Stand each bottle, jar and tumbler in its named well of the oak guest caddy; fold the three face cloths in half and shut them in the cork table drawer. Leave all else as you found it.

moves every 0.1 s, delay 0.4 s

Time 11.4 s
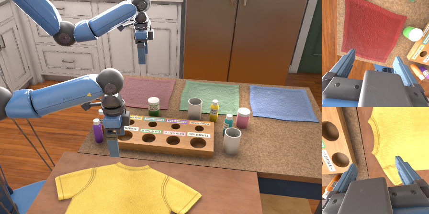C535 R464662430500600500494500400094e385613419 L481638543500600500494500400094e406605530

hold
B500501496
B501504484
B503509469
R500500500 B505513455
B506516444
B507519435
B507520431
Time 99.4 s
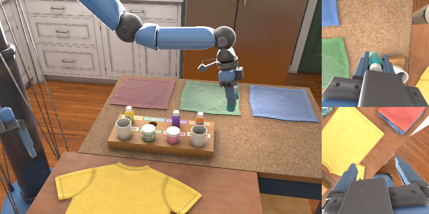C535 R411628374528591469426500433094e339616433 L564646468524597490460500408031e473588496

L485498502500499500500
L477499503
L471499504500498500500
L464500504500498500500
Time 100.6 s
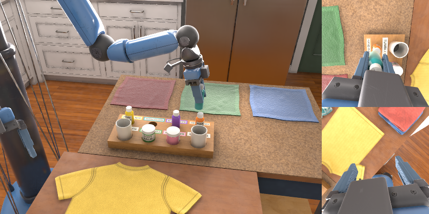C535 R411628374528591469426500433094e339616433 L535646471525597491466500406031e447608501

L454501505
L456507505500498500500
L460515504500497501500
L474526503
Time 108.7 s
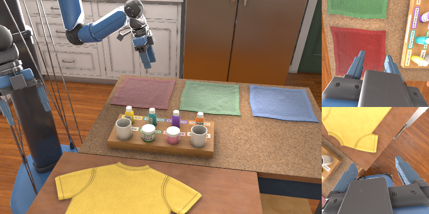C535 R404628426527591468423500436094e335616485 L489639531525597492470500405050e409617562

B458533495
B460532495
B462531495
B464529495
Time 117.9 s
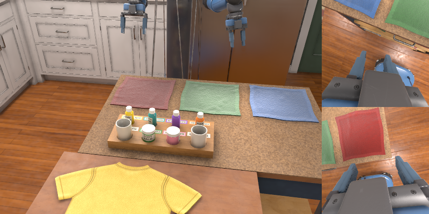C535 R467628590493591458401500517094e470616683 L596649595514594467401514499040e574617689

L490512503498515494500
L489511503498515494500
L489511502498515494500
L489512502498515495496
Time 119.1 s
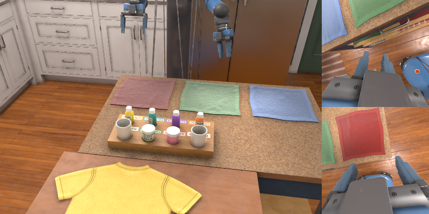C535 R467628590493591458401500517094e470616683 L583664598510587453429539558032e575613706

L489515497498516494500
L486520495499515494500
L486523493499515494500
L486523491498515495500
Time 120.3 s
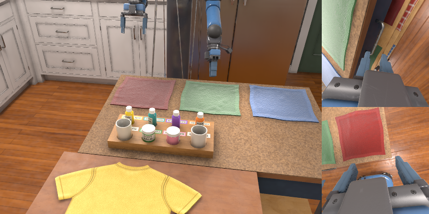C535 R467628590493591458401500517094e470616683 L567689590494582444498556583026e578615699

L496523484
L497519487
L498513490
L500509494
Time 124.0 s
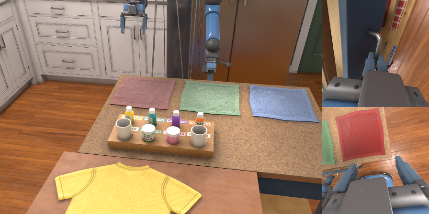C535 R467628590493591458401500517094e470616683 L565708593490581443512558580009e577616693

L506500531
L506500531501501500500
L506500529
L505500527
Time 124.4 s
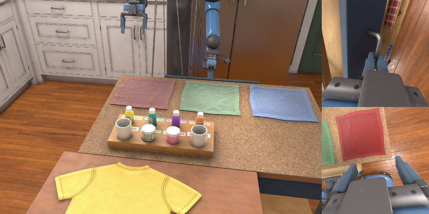C535 R467628590493591458401500517094e470616683 L567708604490581443512558580009e578614702

L505500524
L504500523
L504500521
L504500519
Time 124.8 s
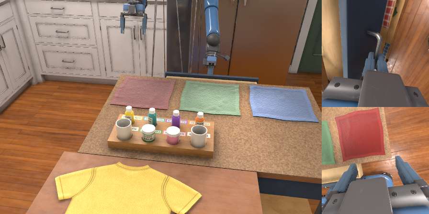C535 R467628590493591458401500517094e470616683 L568708614490581443512558580009e577612710

L503500516501501500500
L503500514
L503500511
hold
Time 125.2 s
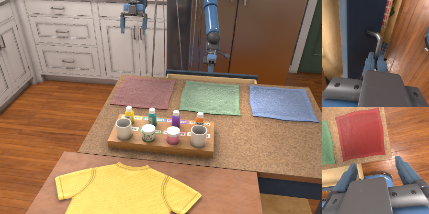C535 R467628590493591458401500517094e470616683 L570708620489581443512558580009e576609716

L502500507
hold
hold
L502500509503501499500
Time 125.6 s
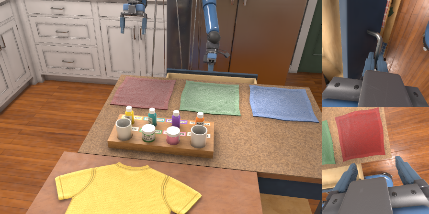C535 R467628590493591458401500517094e470616683 L570708623489581442512559580009e574608718

L503500511504501499500
L503500513505501498500
L503500513505501498500
L503500514505501498500
L502500514505501498500
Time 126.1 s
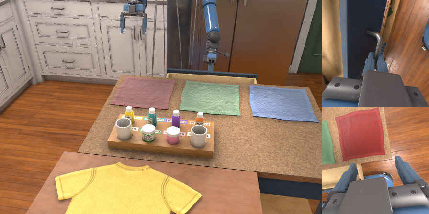C535 R467628590493591458401500517094e470616683 L570708623489582443512558581010e574608718

L502500514506501498500
L502500514506501498500
L502501514505501498500
L502501514505501498500
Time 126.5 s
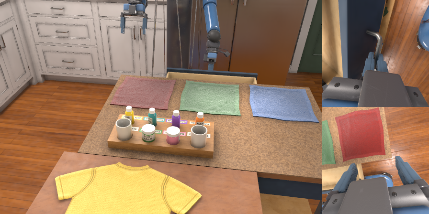C535 R467628590493591458401500517094e470616683 L570708625489585448513553584010e574608719

L502501515506501498500
L502501515506501498500
L502501515506501498500
L502501515506501498500
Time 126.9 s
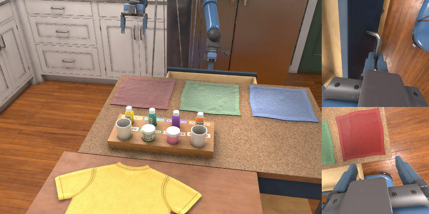C535 R467628590493591458401500517094e470616683 L571708628490588453513548587010e574608719

L502501515506501498500
L502501515506501498500
L502501514506501498500
L502501514506501498500
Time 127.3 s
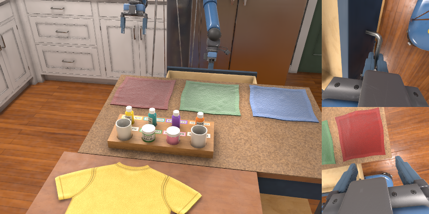C535 R467628590493591458401500517094e470616683 L571708630491590458514543589010e575608720

L502501514506501498500
L502501515506501498500
L502501515506501498500
L502501514506501498500
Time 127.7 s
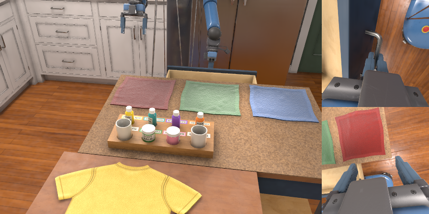C535 R467628590493591458401500517094e470616683 L572708633492593464514537592010e575607720

L502501514506501498500
L502501514506501498500
L502501514506501498500
L502501514506501498500
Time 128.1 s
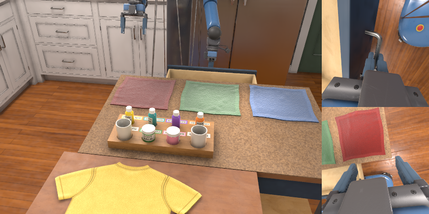C535 R467628590493591458401500517094e470616683 L572708635493595468514532594010e575607720

hold
hold
hold
L500499501500500500500
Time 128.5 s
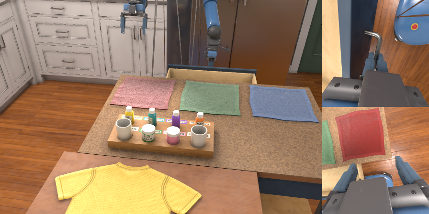C535 R467628590493591458401500517094e470616683 L572708638494596474515526595010e575607720

hold
hold
hold
L500500500
hold
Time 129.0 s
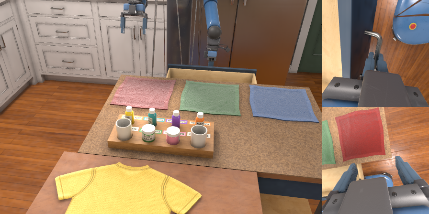C535 R467628590493591458401500517094e470616683 L572708638494597476515525596009e575607720

hold
hold
L500500500500500500516
hold
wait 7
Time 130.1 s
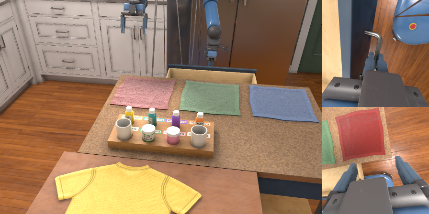C535 R467628590493591458401500517094e470616683 L572708638494597476515525596009e575608720

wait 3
L500499501501501499500
L501499502502501499500
hold
L500500500
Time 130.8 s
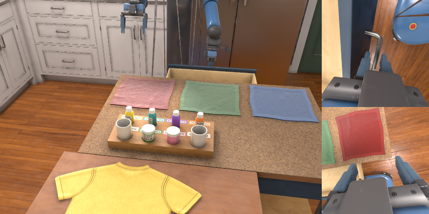C535 R467628590493591458401500517094e470616683 L572708638494597476515525596025e576608720

hold
hold
R500500499500499500500 L500499503
R500501498501496501497 L500497507
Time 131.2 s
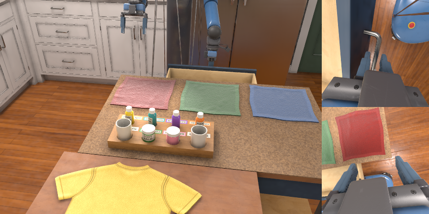C535 R467628590493591458401500517094e470616683 L573707638495597477516523596025e576608719

R499503497501494502500 L500493507
R498504496502492502494 L501490504
R498505495502489503500 L501489503
R499506493502487503496 L500487502
R499507492503486504500 L500485501
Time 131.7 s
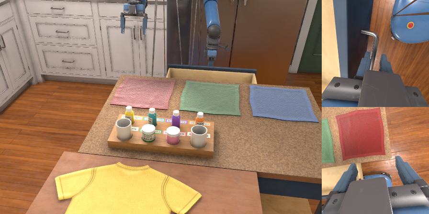C535 R467628590493591459401499514094e470616683 L573707640495597478516523596025e576607721

R498507493503485504497 L501483502
R498507493503485504500 L501480502
R498507492503485504496 L500478500
R498507492503484504500 L499478498
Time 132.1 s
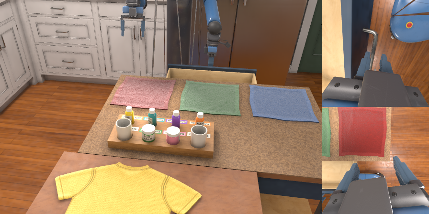C535 R467631587496592461400494496084e469616680 L573701641495597477516523596025e575605724

R498507493503484504497 L498477495501501500505
R497507493503485504500 L498477491
R498507493503485504496 L497479487502500499509
R498507492503485504500 L496482484
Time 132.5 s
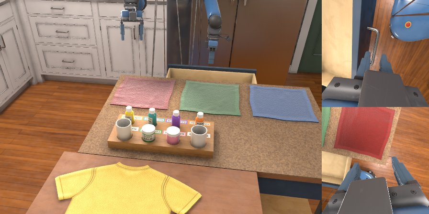C535 R466635583499594465405489472077e469615676 L573692642495597477516523596025e575603728

R498507492503485505497 L496483482502500499503
R498507493503485505500 L496483482
R498507492503485504496 L496483482501500500503
R497507493503485504500 L496483483502500500500
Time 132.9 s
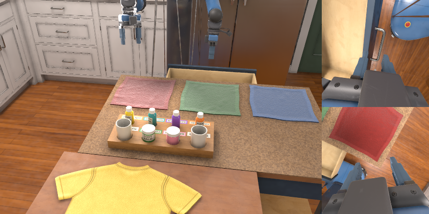C535 R465638580502595470415485450070e468614672 L572682637496598479516521596034e577603727

R497507493503484504497 L496483483502500499503
R497507493503484504500 L496483483
R497507492503485504496 L496484483501500500500
R497507492503485504500 L496485485502500500500
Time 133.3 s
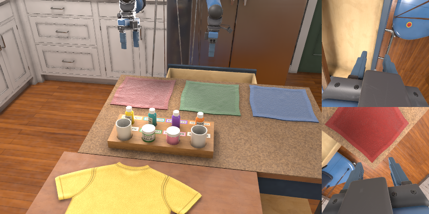C535 R464641577502597475430483431063e468612667 L570675629496598482516519597040e579607720

R497507493503485504497 L496486486502500500504
R497506493503485504500 L497488488
R497506493502486504500 L498489489501500499500
R498505493502487504500 L498491490
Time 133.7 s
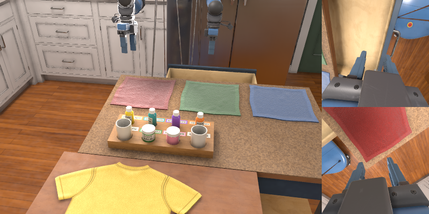C535 R462644573501598480450483415056e467610662 L568668622497599484517516597043e580611712

R498505495502489503497 L498492492
R499504496502491502500 L498493494
R499503497501493502500 L498494495501500500503
hold
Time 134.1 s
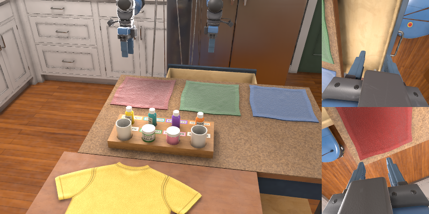C535 R461647570499599484471484406053e467608658 L567663617498599486517514598047e579614704

R499500500500499500500 L500499499
hold
R500500500
hold
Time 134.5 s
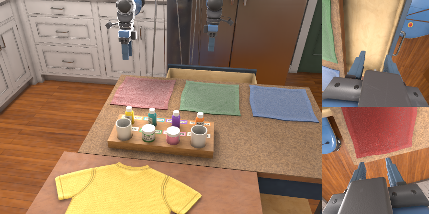C535 R461649568498599486484486402050e467607655 L566660614498599486517514598047e579615700

hold
L499500499
R499500499 L495500495
R499501497501500500500 L490499489
R499502496 L485498483501500500500
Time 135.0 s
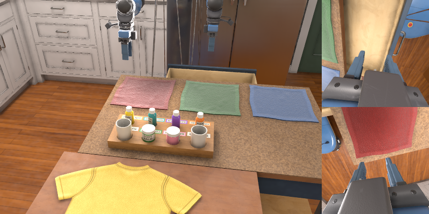C535 R460649568498599486484486402050e467607655 L566660614498599487517513598050e579615700

R498502495501500500500 L480499477
R497503494502500500500 L475499471502499500500
R497503494502500500500 L471498468
R498503493502500500500 L469498465502500500500
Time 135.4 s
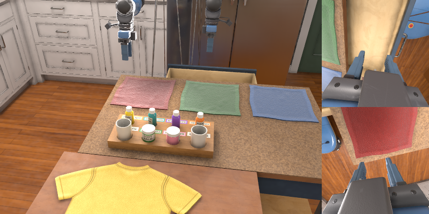C535 R460650568498599487484487402050e467606654 L563660611498599487517513598050e579615697

R497504493502500500500 L468498464502500500500
R497504492502500499500 L468497464502500500500
R497504491502500499500 L468497464502500500500
R497504490502500500500 L467498464502500500500
